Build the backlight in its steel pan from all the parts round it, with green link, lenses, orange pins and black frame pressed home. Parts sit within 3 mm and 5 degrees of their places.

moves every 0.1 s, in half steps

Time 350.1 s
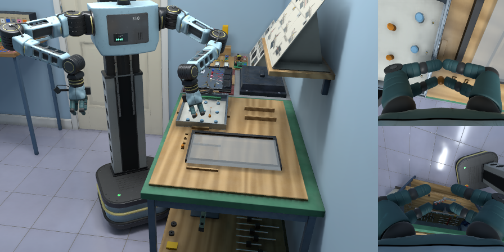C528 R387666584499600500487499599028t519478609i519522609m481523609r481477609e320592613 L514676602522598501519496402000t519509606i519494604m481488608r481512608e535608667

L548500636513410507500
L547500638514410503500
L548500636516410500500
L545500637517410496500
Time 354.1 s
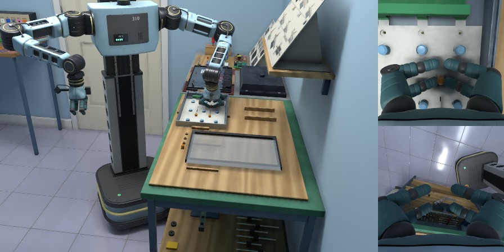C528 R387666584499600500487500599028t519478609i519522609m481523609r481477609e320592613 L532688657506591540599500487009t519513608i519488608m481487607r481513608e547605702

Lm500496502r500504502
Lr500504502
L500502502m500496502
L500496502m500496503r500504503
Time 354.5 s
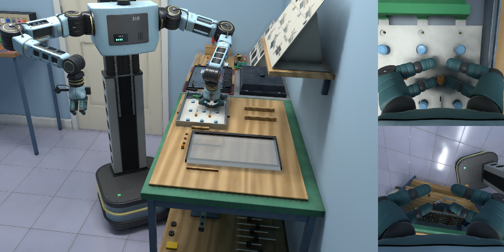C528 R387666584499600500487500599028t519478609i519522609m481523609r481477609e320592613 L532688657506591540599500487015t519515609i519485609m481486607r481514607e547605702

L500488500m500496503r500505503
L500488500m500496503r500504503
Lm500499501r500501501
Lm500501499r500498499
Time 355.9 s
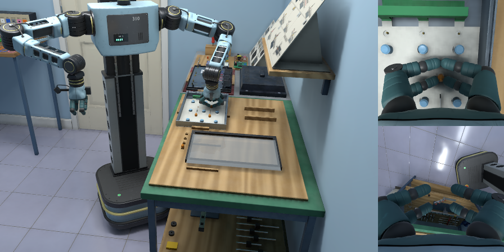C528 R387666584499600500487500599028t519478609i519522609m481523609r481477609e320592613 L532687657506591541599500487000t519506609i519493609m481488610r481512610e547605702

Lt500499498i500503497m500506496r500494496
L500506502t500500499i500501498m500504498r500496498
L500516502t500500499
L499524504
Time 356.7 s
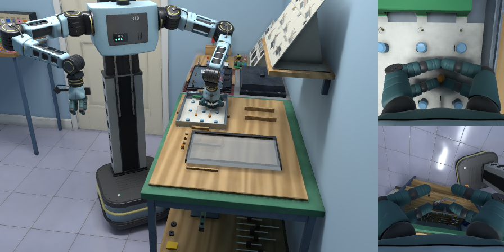C528 R387666584499600500487500599028t519478609i519522609m481523609r481477609e320592613 L532689657505592539599500487000t519507609i519493608m481490605r481510605e547606702

L501498506
L501490506
hold
hold
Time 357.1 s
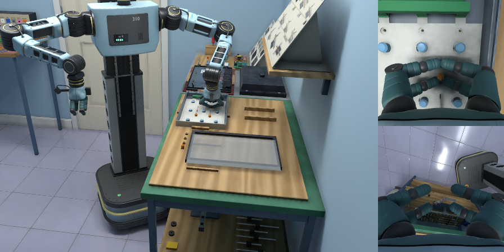C528 R387666584499600500487499599028t519478609i519522609m481523609r481477609e320592613 L532688656505592539599500487000t519507609i519493608m481489608r481510608e547605702

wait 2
L501500506
hold
Lt500503500i500498500m500500499r500500499
Lt500508500i500493500m500496500r500505500
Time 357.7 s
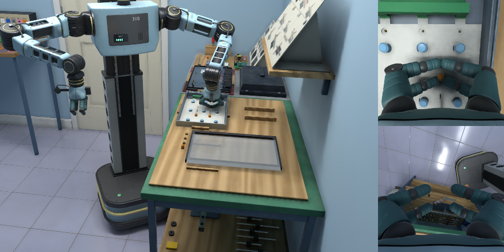C528 R387666584499600500487500599028t519478609i519522609m481523609r481477609e320592613 L532688657505592540599500487000t519508609i519492608m481489609r481511608e547605702

Lt500511500i500489500m500493500r500508500
Li500490501m500492501r500508501
hold
Lm500497500r500502500
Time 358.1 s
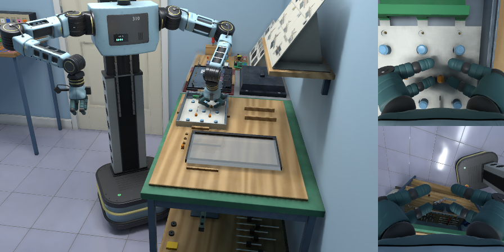C528 R387666584499600500487500599028t519478609i519522609m481523609r481477609e320592613 L532688657505591540599500487020t519518609i519482609m481482609r481519609e547605703

Li500499500
hold
L500494502
L498486500
L495464493498504502500
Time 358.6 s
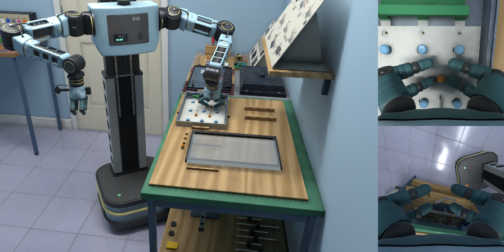C528 R387666584499600500487500599028t519478609i519522609m481523609r481477609e320592613 L532687657505591540599500487020t519518609i519482609m481481609r481519609e547605703

L492442480497514503500
L481442447492534510500
L470456413486556515500
L461476389482572518500
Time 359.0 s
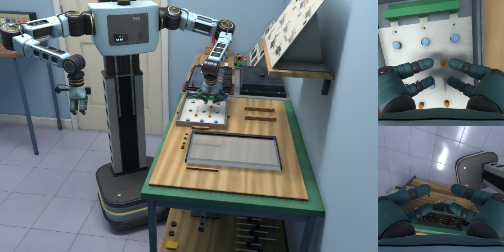C528 R387666584499600500487500599028t519478609i519522609m481523609r481477609e320592613 L530679650507593535596504471020t519518609i519482609m481481609r481519609e547604700

L458490378482580518500
L456496374480584514500
L454498375481584512500
L456498375482586508500
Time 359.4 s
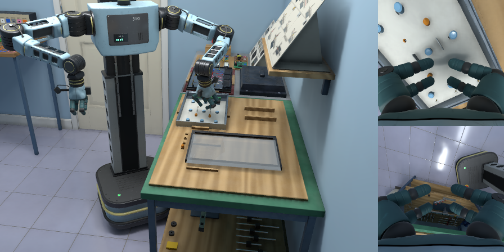C528 R387666584499600500487500599028t519478609i519522609m481523609r481477609e320592613 L523677628511597521571507430020t519518609i519482609m481481609r481519609e544607686

L456500375482586506500e467504417
L456500374483586502500
L456500374484586498500
L456500375485586495500
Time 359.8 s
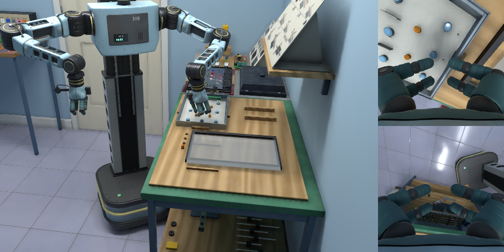C528 R387666584499600500487500599028t519478609i519522609m481523609r481477609e320592613 L516678606515599506529502404021t519518609i519482609m481481609r481519609e538608672

L458498376483586492500
L458500376486586489500
L458498374487586487500
L456500374487586483500
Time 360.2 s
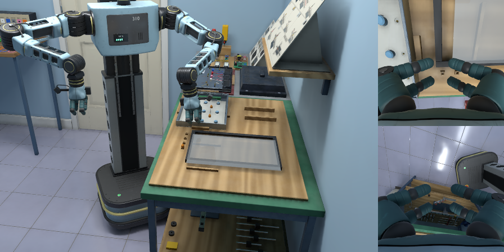C528 R387666584499600500487500599028t519478609i519522609m481523609r481477609e320592613 L509678585519598491479495402021t519518609i519482609m481481609r481519609e528608659

L456500374488586479500
L458502376489584475500
L461506383490580473500
L468524405491564477500
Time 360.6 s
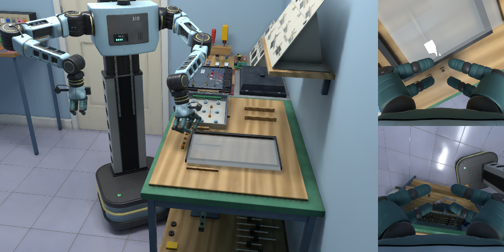C528 R387666584499600500487500599028t519478609i519522609m481523609r481477609e320592613 L502678563523594476435497424021t519518609i519482609m481481609r481519609e514607647

L476540431492546482500
L488536462494526490500
L497520485495512495500
L502508498
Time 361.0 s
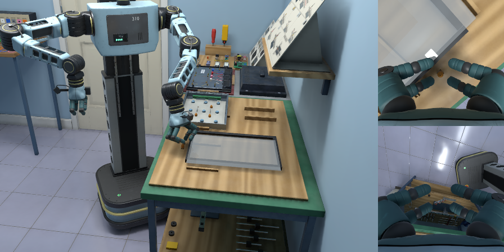C528 R387666584499600500487500599028t519478609i519522609m481523609r481477609e320592613 L499683553525592469421500439021t519518609i519482609m481481609r481519609e503610642

hold
hold
hold
L502508502
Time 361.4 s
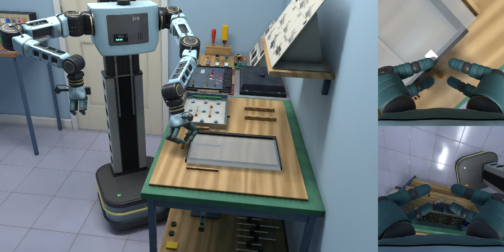C528 R387666584499600500487500599028t519478609i519522609m481523609r481477609e320592613 L499684553525591468421500439021t519518609i519482609m481481609r481519609e503610642

L502518502
L502526502
L502526502
L501518504
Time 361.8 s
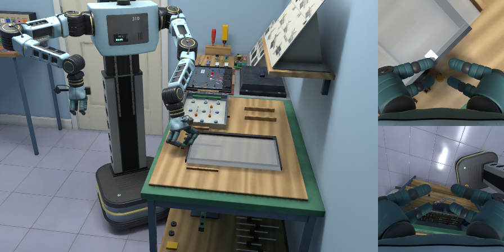C528 R387666584499600500487500599028t519478609i519522609m481523609r481477609e320592613 L499688553525591468421500439021t519518609i519482609m481481609r481519609e500612642

L501508504498502500500
hold
hold
hold
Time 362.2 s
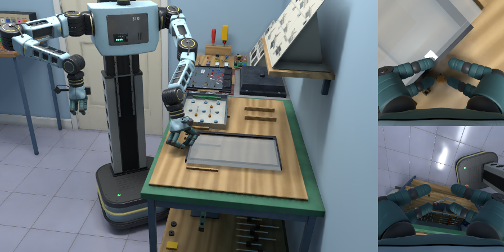C528 R387666584499600500487500599028t519478609i519522609m481523609r481477609e320592613 L499689553525591467420500440021t519518609i519482609m481481609r481519609e500612642

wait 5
L501498504t500495500i500505500m500505500r500495500
L501500504
Li500505500m500505500
Lt500496500i500505500m500505500r500495500
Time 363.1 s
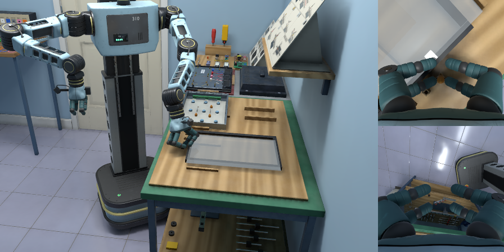C528 R387666584499600500487500599028t519478609i519522609m481523609r481477609e320592613 L499689553525591467420500440010t519513609i519487609m481486609r481514609e500613642

Lt500499500i500501500m500501500r500499500
Lt500498499i500503498m500503498r500497498
Lt500497498i500505496m500506496r500494496
L501498504t500496497i500507495m500507495r500493495
L501494504
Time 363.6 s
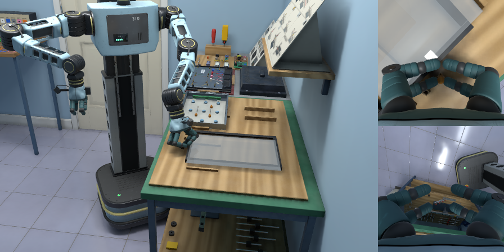C528 R387666584499600500487500599028t519478609i519522609m481523609r481477609e320592613 L499689553525591467420500440000t519509606i519492605m481488608r481512608e500613642

L501492504t500497499i500504498m500507496r500493496
L501486504m500507496
L501478504500498500500t500499500i500501500
L502456511500496502500t500503503i500495504m500501501r500499501
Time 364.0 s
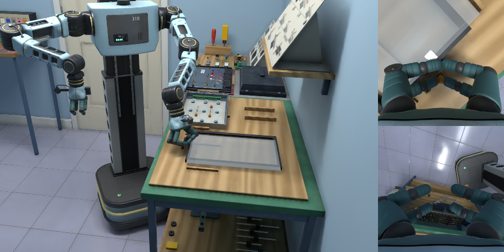C528 R387666584499600500487500599028t519478609i519522609m481523609r481477609e320592613 L499686553525591467420500440000t519508606i519494605m481488608r481512608e501612642

L505438524502490502500
L513438562503476507500m500502501r500498501
L521450601506458512500i500498502m500503500
L530470634508444512500m500504500r500497500
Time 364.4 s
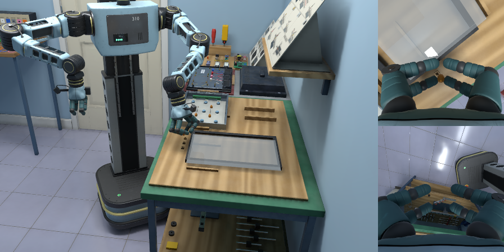C528 R387666584499600500487499599028t519478609i519522609m481523609r481477609e320592613 L501677564526593472431497428005t519511609i519490609m481487610r481512610e514607647

L532486649510436512500m500504499
L533496655510434510500r500496498
L531500654508432508500m500504498
L531500654509432506500m500504497
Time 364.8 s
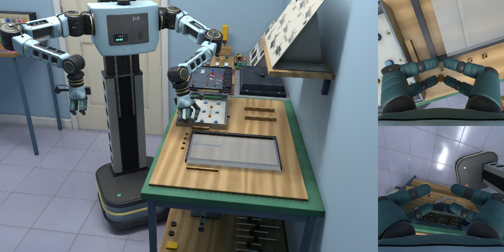C528 R387666584499600500487499599028t519478609i519522609m481523609r481477609e320592613 L506676589528595485462497408005t519511609i519489609m481488611r481512611e529607659

L531500654507432504500r500495497
L531500656508432502500m500505496
L531500656509430498500r500495496
L531500656509430496500m500505496
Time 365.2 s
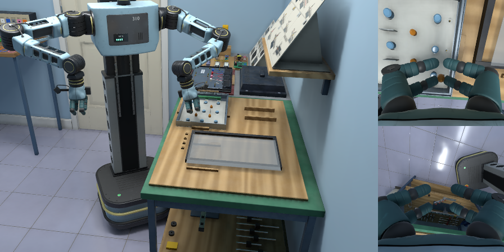C528 R387666584499600500487500599028t519478609i519522609m481523609r481477609e320592613 L511676615530595500500500400005t519511609i519489609m481488610r481512610e539607673

L531500654508430493500r500494496
L531502654508432492500m500505496r500494496
L531502654507432487500
L530510650507436485500r500494495
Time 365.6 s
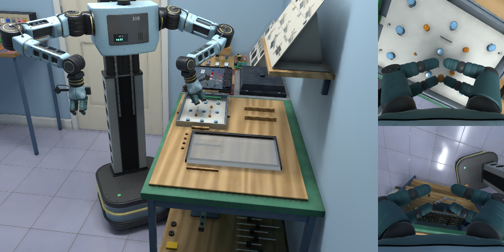C528 R387666584499600500487500599028t519478609i519522609m481523609r481477609e320592613 L516676641532594514538501408005t519511609i519489609m481488610r481512610e545606689

L527522637505442485500m500506496
L521542601505456489500r500494495
L513554562504472493500m500506495e501506523
L506544530r500493496
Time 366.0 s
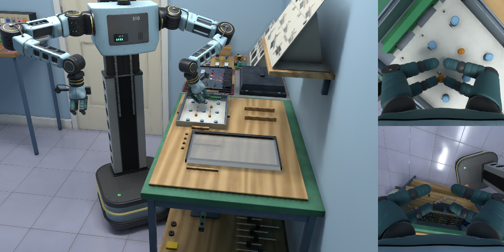C528 R387666584499600500487500599028t519478609i519522609m481523609r481477609e320592613 L519683657533591524559500419005t519511609i519489609m481488609r481511609e546606699

hold
Lm500507496
hold
hold
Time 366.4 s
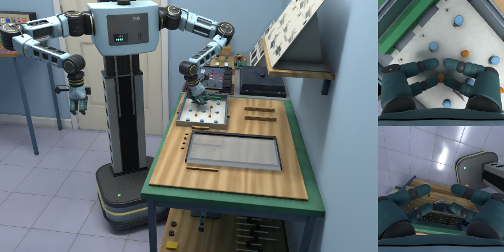C528 R387666584499600500487500599028t519478609i519522609m481523609r481477609e320592613 L520685658533591525560500420005t519511609i519489609m481488609r481511609e546607699

L498504502m500507495
L498506502r500493495
L498510502m500508495
L500508502r500492495
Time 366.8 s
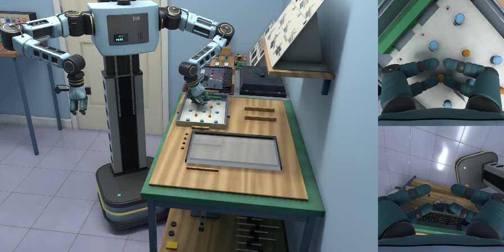C528 R387666584499600500487500599028t519478609i519522609m481523609r481477609e320592613 L519686658533591525560500420005t519511609i519489609m481489609r481511609e546607699

L500508502
L500508502
Lm500508495
L500504502
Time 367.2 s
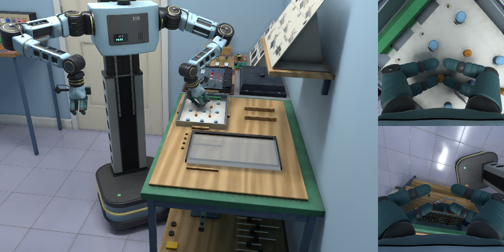C528 R387666584499600500487500599028t519478609i519522609m481523609r481477609e320592613 L519687658533591525560500420005t519511609i519489609m481489609r481511609e546608698

L500502502
Lm500509495
hold
hold
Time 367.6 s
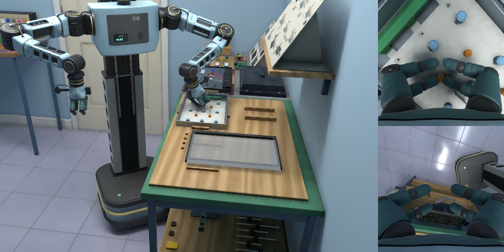C528 R387666584499600500487500599028t519478609i519522609m481523609r481477609e320592613 L519687658533591525560500420005t519511609i519489609m481489610r481511609e546608698

Lm500509494r500491495
hold
L500500500
Lr500491494
hold
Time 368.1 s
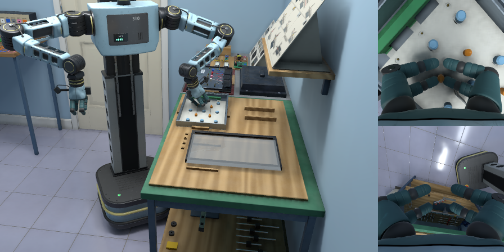C528 R387666584499600500487500599028t519478609i519522609m481523609r481477609e320592613 L519687657533591525560500420005t519511609i519489609m481489610r481511610e546608698

hold
L500502502t500505500i500495500m500504494r500496494
L500504502m500503494
Lm500503494r500497495
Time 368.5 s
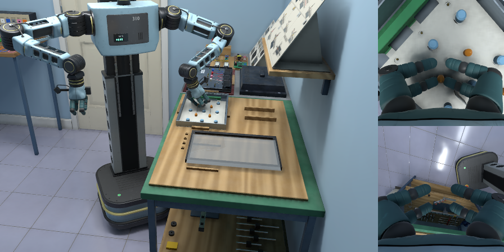C528 R387666584499600500487500599028t519478609i519522609m481523609r481477609e320592613 L519688657533591525560500420013t519515609i519486609m481488608r481511608e546608698

Lm500502496r500498496
Lm500502497r500499497
Lm500501498r500499498
Lm500501499r500499499
